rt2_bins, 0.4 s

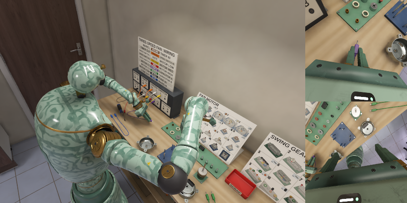R 401 -401 311, 0 1 -100, -47 -88 -1, 110. L 502 24 68, 35 -54 -77, -84 -55 1, 11. Base. Camera -72 -697 932, 51 61 -60, 79 -62 4

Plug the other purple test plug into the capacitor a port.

0 128 128 128 128 128 128 0 161 151 140 128 129 225 254 128 128 128
